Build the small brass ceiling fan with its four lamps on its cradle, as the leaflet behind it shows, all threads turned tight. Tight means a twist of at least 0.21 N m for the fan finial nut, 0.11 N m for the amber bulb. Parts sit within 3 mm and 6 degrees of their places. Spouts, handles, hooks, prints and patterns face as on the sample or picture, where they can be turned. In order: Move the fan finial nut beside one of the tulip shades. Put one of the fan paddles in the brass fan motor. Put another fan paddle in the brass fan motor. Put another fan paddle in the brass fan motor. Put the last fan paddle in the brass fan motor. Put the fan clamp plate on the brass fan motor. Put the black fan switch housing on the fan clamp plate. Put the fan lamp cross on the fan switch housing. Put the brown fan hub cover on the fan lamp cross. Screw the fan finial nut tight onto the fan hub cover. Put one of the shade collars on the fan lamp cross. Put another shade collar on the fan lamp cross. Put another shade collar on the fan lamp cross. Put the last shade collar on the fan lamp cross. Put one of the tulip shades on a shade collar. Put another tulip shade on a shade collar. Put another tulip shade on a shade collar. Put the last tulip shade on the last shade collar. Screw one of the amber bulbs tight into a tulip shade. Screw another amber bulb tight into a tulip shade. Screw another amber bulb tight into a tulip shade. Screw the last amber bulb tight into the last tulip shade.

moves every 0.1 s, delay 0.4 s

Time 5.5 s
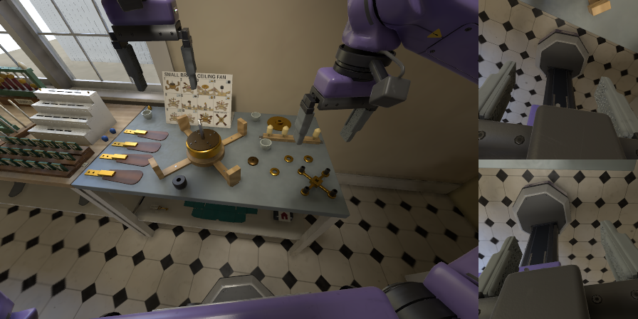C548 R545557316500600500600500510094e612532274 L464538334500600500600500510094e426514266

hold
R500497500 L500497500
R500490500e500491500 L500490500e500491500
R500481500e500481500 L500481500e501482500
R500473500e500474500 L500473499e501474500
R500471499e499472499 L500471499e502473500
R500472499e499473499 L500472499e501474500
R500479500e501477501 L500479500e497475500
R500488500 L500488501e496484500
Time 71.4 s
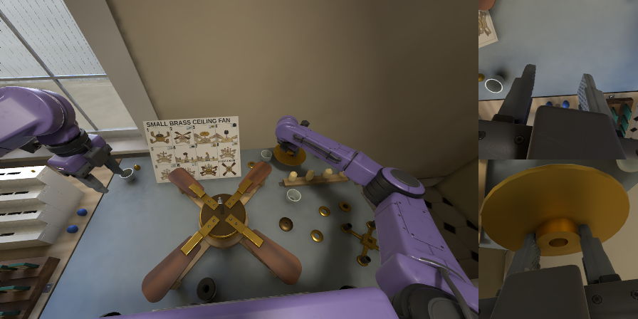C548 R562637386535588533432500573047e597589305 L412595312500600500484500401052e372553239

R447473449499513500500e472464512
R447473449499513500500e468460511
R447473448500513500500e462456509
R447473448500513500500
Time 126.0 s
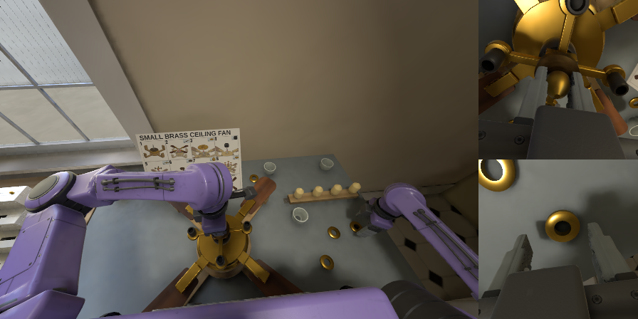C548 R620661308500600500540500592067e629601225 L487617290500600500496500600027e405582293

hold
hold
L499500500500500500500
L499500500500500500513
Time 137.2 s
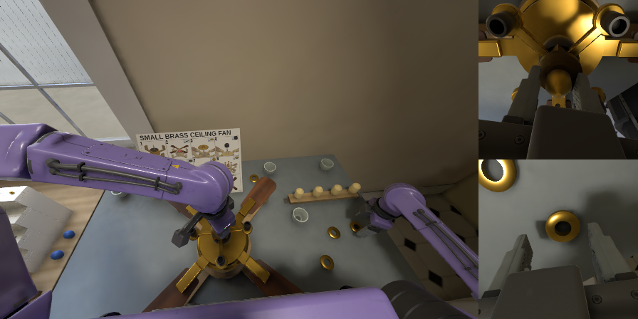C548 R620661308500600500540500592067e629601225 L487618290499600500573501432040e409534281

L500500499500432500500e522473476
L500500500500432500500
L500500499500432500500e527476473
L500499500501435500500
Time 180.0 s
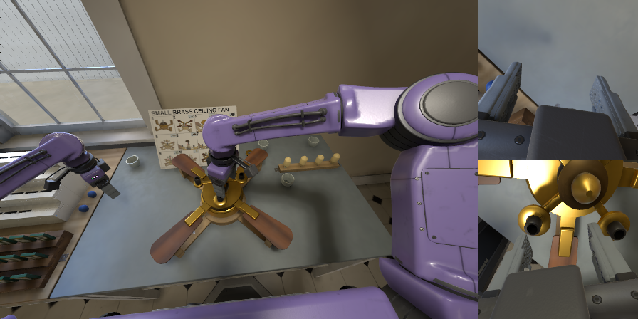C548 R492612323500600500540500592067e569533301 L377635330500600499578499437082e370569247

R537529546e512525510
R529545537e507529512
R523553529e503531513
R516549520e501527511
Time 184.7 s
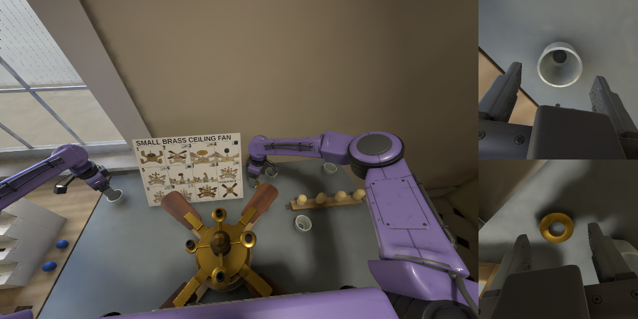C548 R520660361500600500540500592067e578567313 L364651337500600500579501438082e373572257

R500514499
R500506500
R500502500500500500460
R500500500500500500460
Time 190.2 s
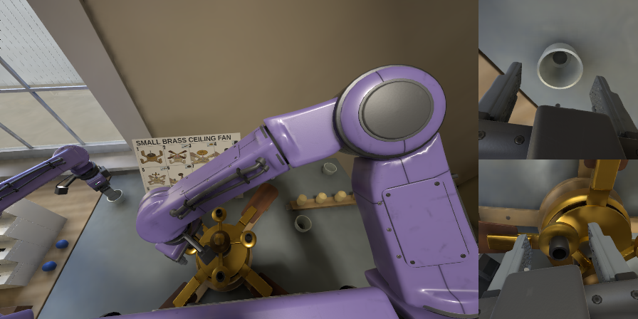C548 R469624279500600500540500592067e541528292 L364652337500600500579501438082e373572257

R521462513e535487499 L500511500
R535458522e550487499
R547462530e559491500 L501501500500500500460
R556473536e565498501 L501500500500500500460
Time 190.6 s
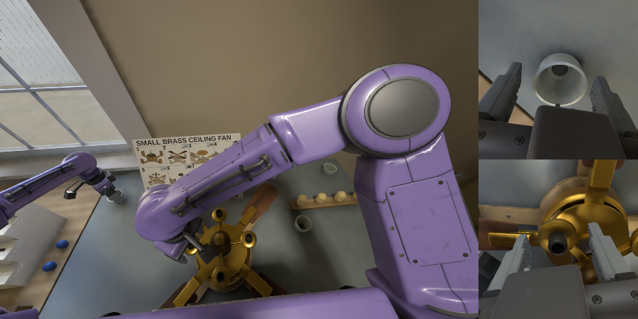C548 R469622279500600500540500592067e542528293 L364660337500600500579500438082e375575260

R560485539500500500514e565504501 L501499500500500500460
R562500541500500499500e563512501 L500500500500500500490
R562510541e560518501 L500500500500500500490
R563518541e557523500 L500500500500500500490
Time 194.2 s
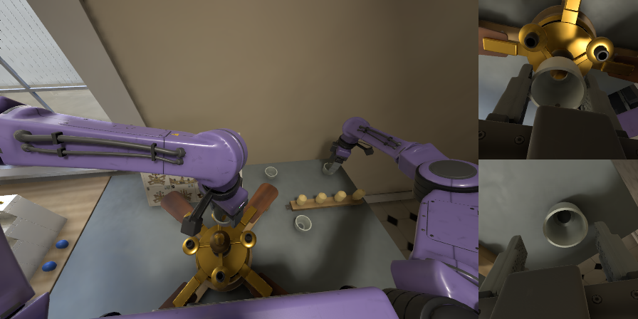C548 R614651378500600500540500592081e610572297 L495600291499600501579502438058e412529278

hold
hold
R500500500
hold
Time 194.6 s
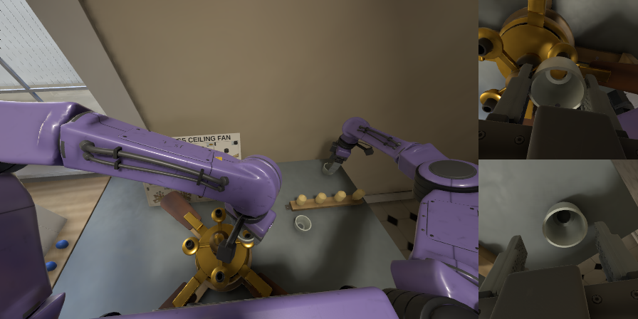C548 R614651378500600500540500592081e610572297 L507608285499600501579501438058e427528283

L500500500
L501502500
L501505499501500501500
L501509499502501501500
L501513499502501502500
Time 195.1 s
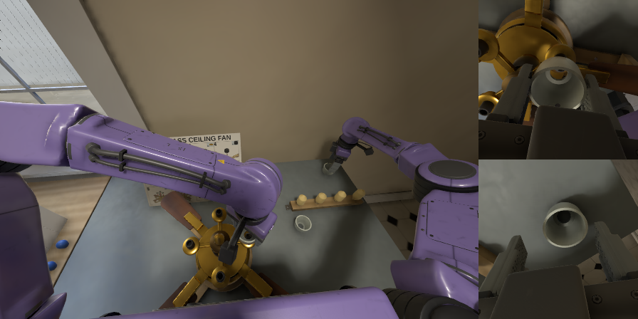C548 R614651378500600500540500592081e610572297 L507609285500600501579501438058e428528283

L501515500
L501515500
L500512500e503506505
L500508500e501505504
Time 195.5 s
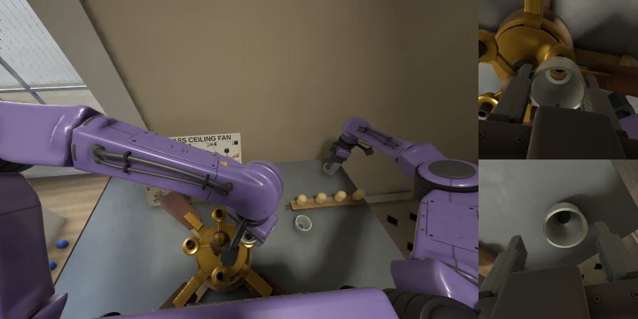C548 R614651378500600500540500592081e610572297 L508610285499600501578502438058e429528284

Le499503502
hold
hold
R502503501 L500500499501500500523
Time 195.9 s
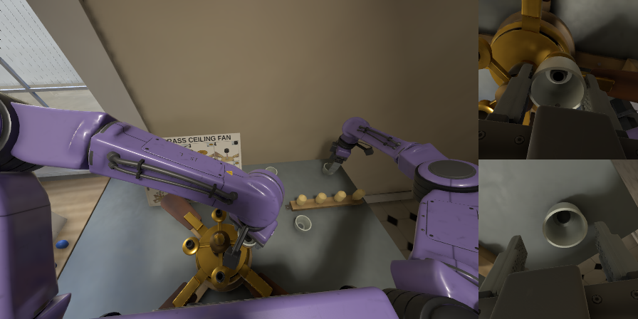C548 R614651378500600500540500592081e610572297 L508616285498600502578503438058e432529285

R503508503
R504516504
R505522504 L500499500
R504525503 L499494501
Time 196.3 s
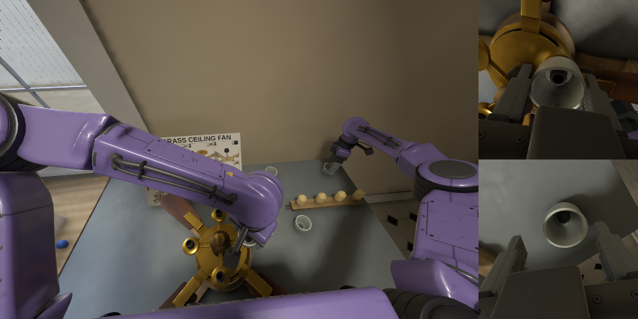C548 R614651378500600500540500592081e610572297 L508616285498600502578503438060e432530286

R502524502 L499487501
R501517501 L496476502
R500511500 L490470503e482493491
L476470509499500500500e468497490
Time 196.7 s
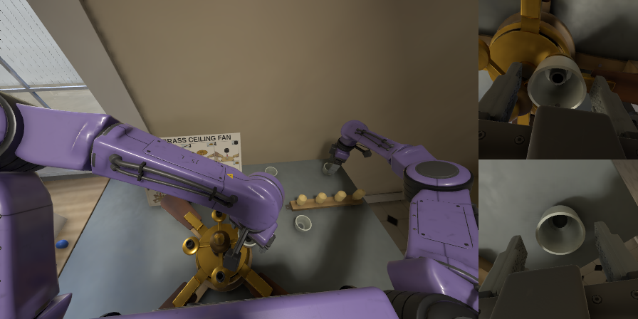C548 R616657379500600500540500592081e608575299 L508616284498600503578504438081e432529285

R500501499500500500460 L462476516e455503489
R499500500500500500460 L449484525e446509486
R499500500500500500460 L443489532e443515485
R499500500500500500490 L440492536499500500500
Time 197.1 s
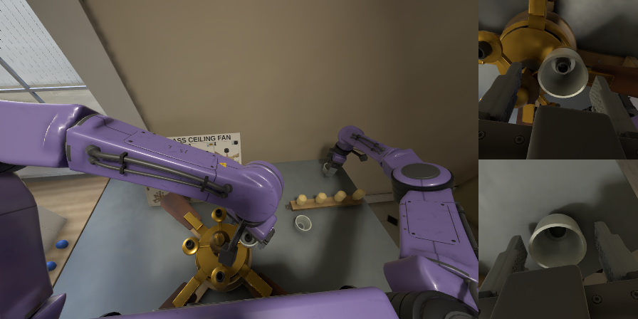C548 R616663380500600500540500592081e605579301 L506608285498600503578504438081e429527283

R500500500500500500490 L439493537
R500500500500500500490 L437494535e451522477
R500499500 L435494531e453524474
R499493499 L432494525500500500500e455526470
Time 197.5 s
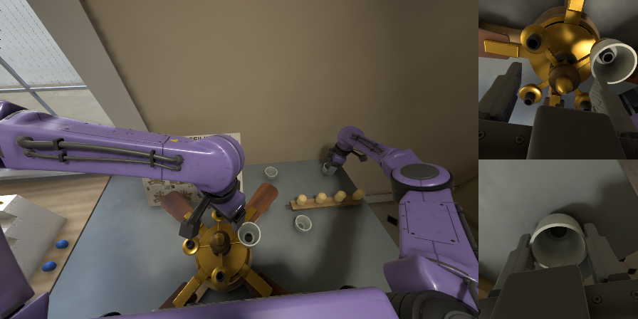C548 R616663379500600500540500592059e605580301 L489602294499600502578503437081e411530278

R496486497 L430494520e459526466
R485476491 L429493513e462526462
R472470483 L428493507e466529461
R456468474 L428493503499499501500
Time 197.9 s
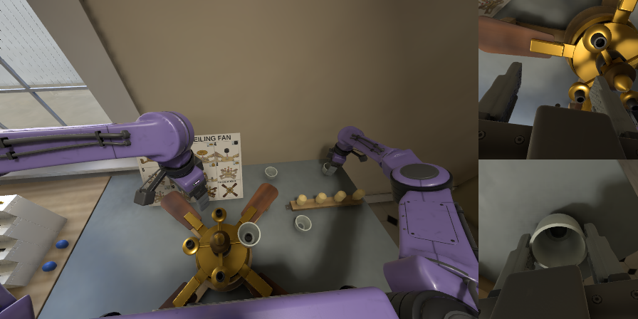C548 R616663379500600500540500592059e605580301 L467600305499600502578501437081e393538270

R446469467e524474474 L428493501
R439471463e520479476 L430493503
R437472462 L436494506
R436473462 L449495508
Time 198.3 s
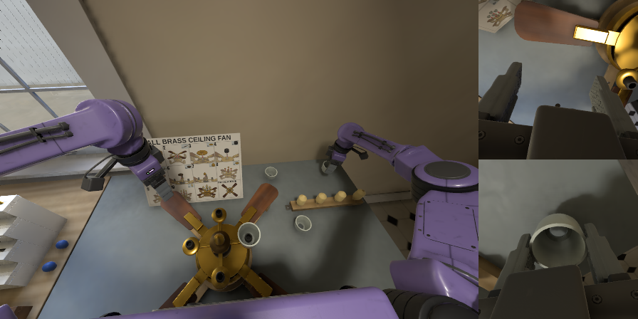C548 R610655376500600500540500592059e610573298 L442597310500600501578501437081e379547257

R436473462 L464497508
R436473463 L480498505
R437473463e496484499 L492499503500500500500
R437473463 L498500501
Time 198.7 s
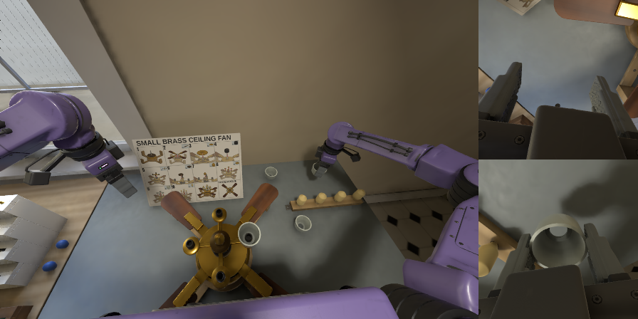C548 R589645363500600501540499592059e618565289 L419595311500600501578500438081e372557244

R437472462 L500500500500500500500
R436472462
R436472462e477474511
R435473462e473473513
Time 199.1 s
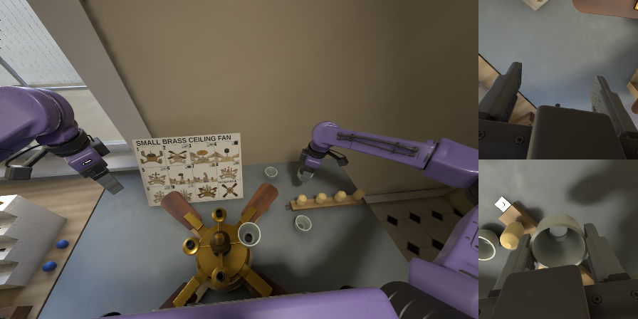C548 R567636350500600501540499592059e618558287 L412594312500600500578500438081e371559241

R436473462e468473513
R436473462e463470513
R436472462e459470511
R435472462e455470510
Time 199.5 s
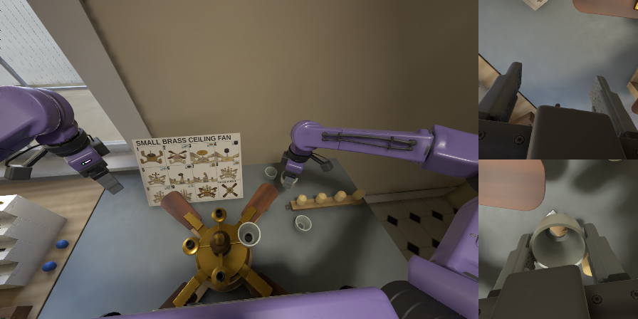C548 R545626336500600500540499592059e612549289 L411594312500600500578500438081e371559242

R435472462e452472508
R435474462e449474505
R436476462e447476503
R439484464e447481502
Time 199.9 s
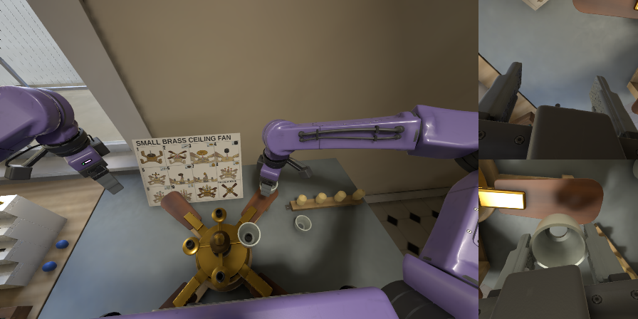C548 R523616323501600500540499592059e600539293 L411594312500600500578500438081e371559242

R444492467e450487502
R458502475
R473506484
R488506493
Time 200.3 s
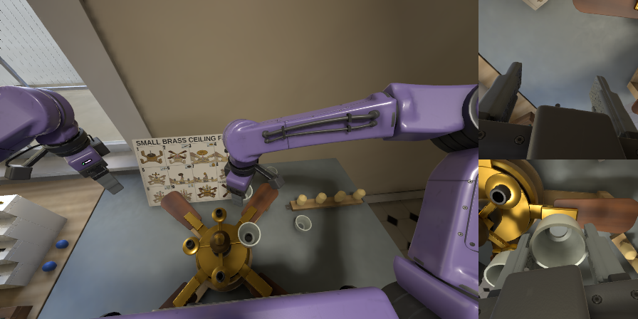C548 R501608310501600500540499592059e583530295 L411594312500600500578500438081e371559242

hold
hold
hold
hold
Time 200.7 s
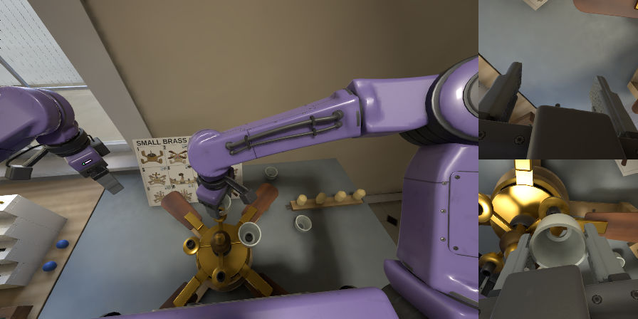C548 R488608301501600500540500592059e568526295 L412594312500600500578500438081e371559242

R498501500
R498503501
R497507501
R497509501
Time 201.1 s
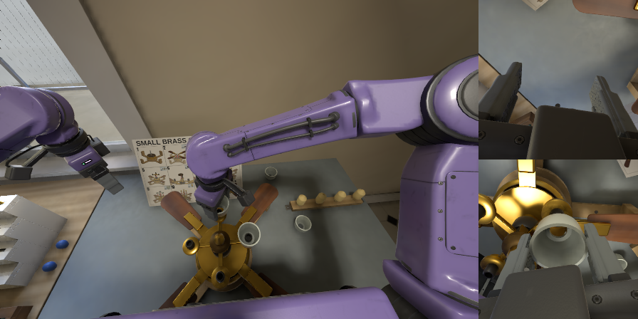C548 R487609301500600500540500592059e567526295 L411594312500600500578500438081e371559242

R498511501
R499512500
R500513500
R500512500
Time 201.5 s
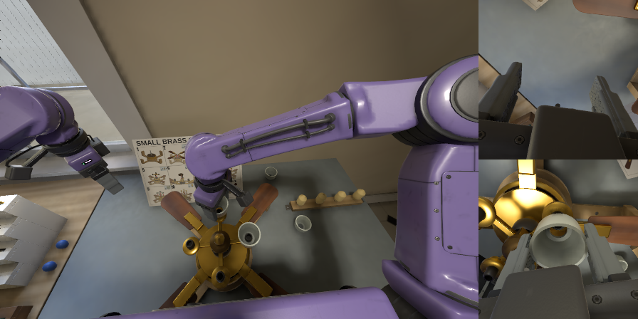C548 R487610301500600500540500592059e566527296 L411594312500600500578500438081e371559242

R500509500
R500505500
hold
hold
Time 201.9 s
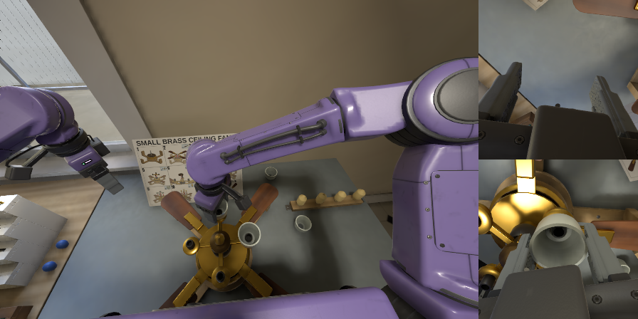C548 R486614301500600500540500592059e564528297 L411594312500600500578500438081e371559242

hold
R500500500500500500522
hold
hold
hold
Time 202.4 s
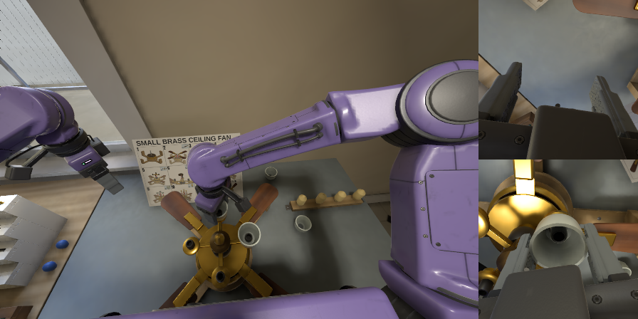C548 R486616301500600500540500592059e563529298 L411594312500600500578500438081e371559242

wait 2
R501496500e502501501
R501489500e504499499
R503480502e508496496
R506471507e512493492
R515471519e520496494
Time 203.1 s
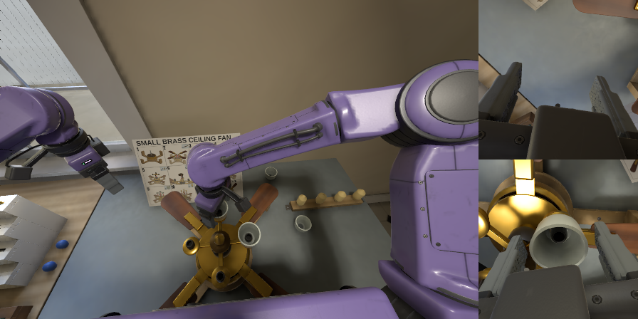C548 R486616301500600500540500592081e563529298 L411594312500600500578500438081e371559242

R527478535e529503498
R537492548e534511504
R544506556e534518508
R545519557e531523510
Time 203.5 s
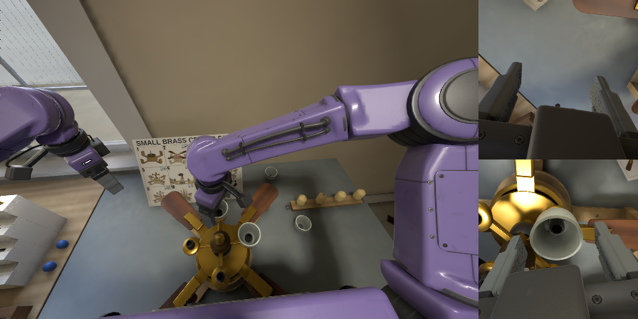C548 R487611302500600500540500592081e566528296 L412594312500600500578500438081e371559242

R544530556e527527512
R542537554e523530512
R541540554e519531512
R541542554e516532512
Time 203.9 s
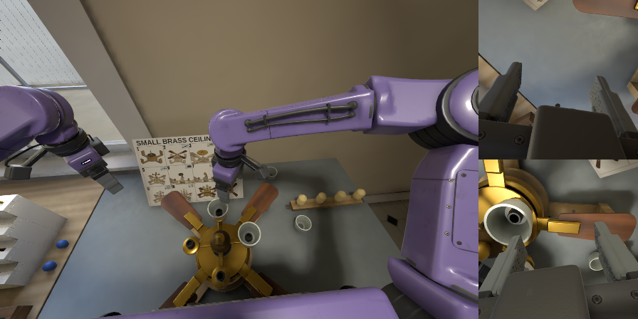C548 R498606317499600500540501592081e577530297 L411594312500600500578500438081e371559242

R541542554e513532511
R541543553e510533511
R540544552
R538547549
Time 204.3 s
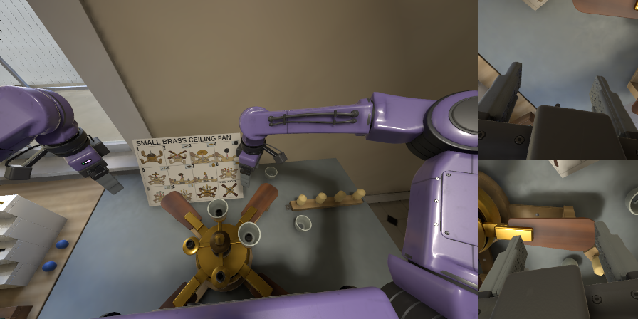C548 R513617337500600499540501592081e586540302 L411594312500600500578500438081e371559242

R535550545
R529547537
R520538527e495529508
R512524517e497518504
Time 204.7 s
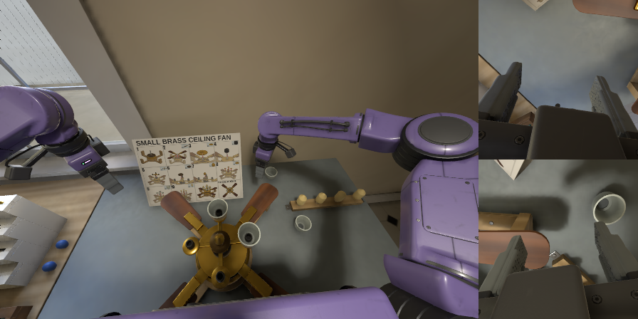C548 R527632355500600499540501592081e589552306 L411594312500600500578500438081e371559242

Re499510502
R501503503
hold
R499500500
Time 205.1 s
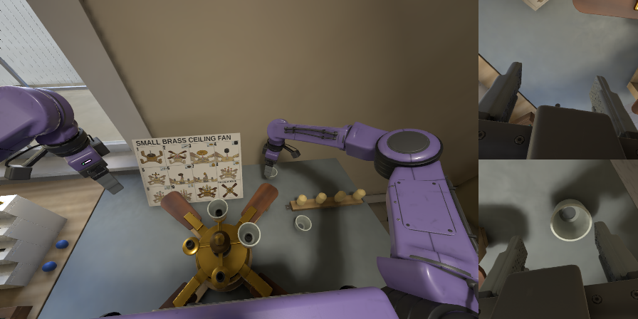C548 R538648369500600499540501592081e588563309 L411594312500600500578500438081e371559241

hold
hold
hold
R499499499
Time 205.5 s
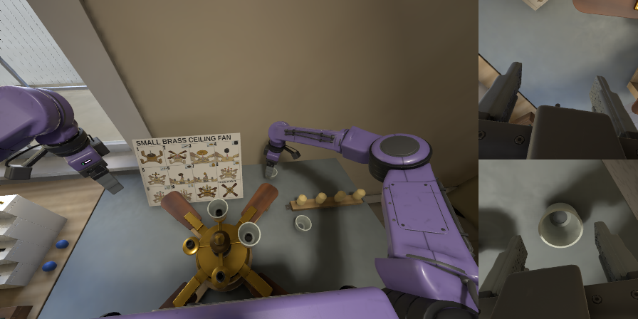C548 R539651371500600500540500592081e587566310 L411594312500600500578500438081e371559242

hold
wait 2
R501504501
R503509501
R504517500
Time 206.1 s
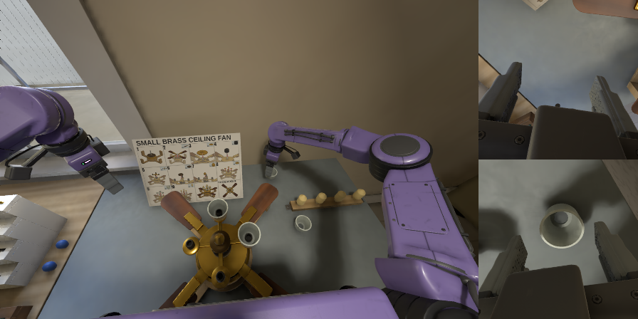C548 R539651371500600500540500592081e587566310 L411594312500600500578500438081e371559242

R504523500
R503525500
R502523501
R501517500
R500511500
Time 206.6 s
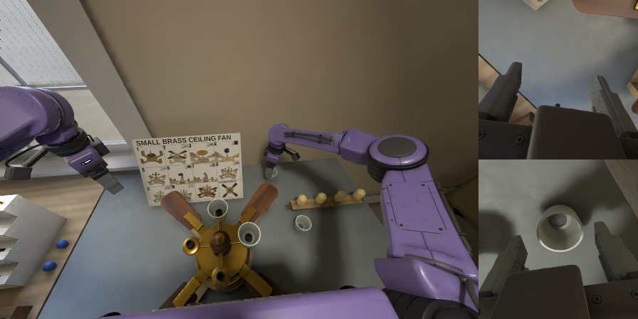C548 R540655371500600500540500592081e587567310 L411594312500600500578500438081e371559242

R500505500
R500502500500500500460
R500500500500500500460
R500500500500500500460
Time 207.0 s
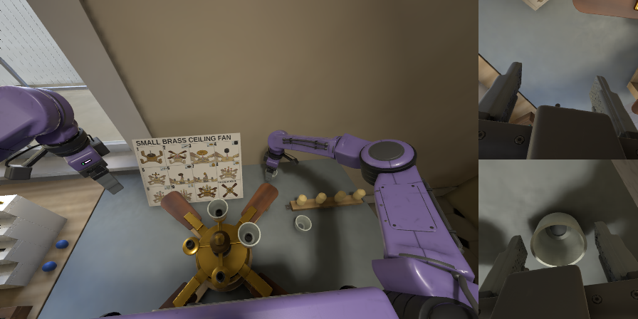C548 R540662371500600500540500592081e586571311 L411594312500600500578500438081e371559241

R500500500500500500490
R500499499500500500490
R499493499500500500490
R498484497
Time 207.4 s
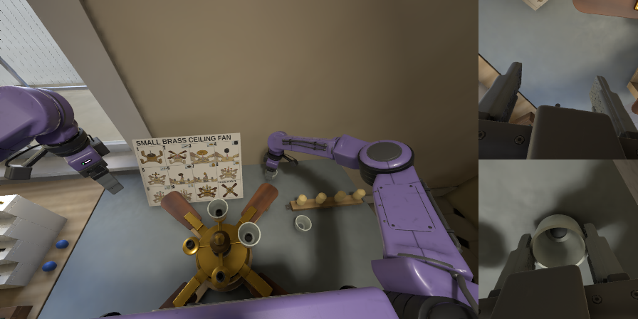C548 R540663372500600500540500592058e585572311 L411594312500600500578500438081e371559242

R494469493e509484495
R489456485
R482445477
R477440470
R472440464e506463488
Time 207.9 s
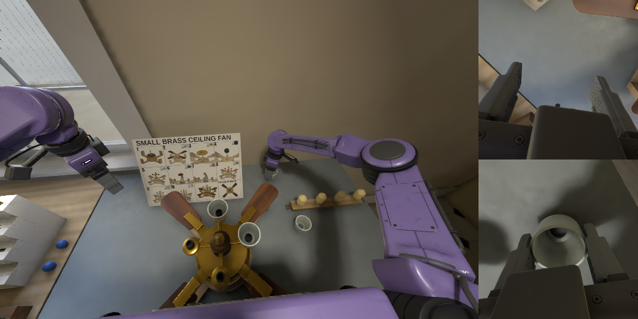C548 R540660371500600500540500592058e586570311 L411594312500600500578500438081e371559241

R470443461
R466449456
R464454453
R461458450e490469489
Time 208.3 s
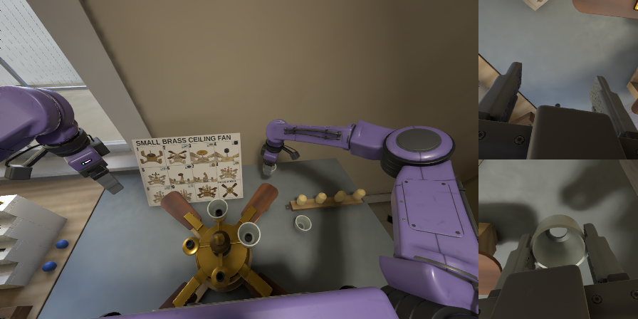C548 R533641363500600501540500592058e589559308 L411594312500600500578500438081e371559242

R460459449e487471490
R459460448e484471489
R459460448e481470488
R460462448e478470487
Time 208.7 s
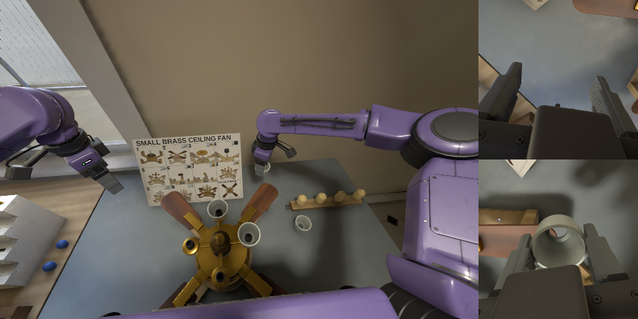C548 R522624348500600501540500592058e590547303 L411594312500600500578500438081e371559242

R459463447e475471487
R458470446e472473487
R456477444e468477488
R454487442e463480489
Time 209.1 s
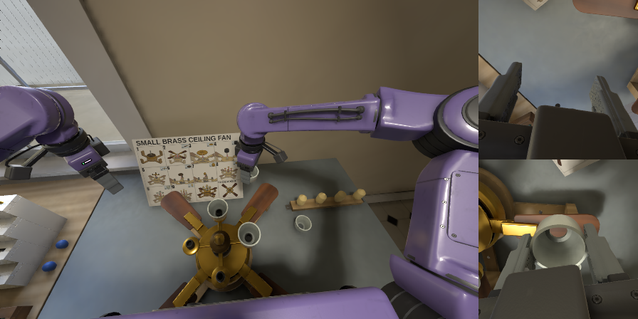C548 R508609330500600500540500592058e585536299 L411594312500600500578500438081e371559242

R453494441e459483489
R453500440e456486489
R454505441e454489488
R459515447e454495490
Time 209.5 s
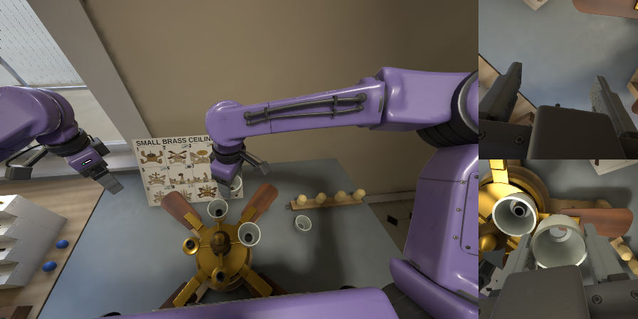C548 R494599311500600500540500592058e575527295 L411594312500600500578500438081e371559242

R465523455e457499492
R475526469e467503496
R485521481e478504499
R493513491e490504501
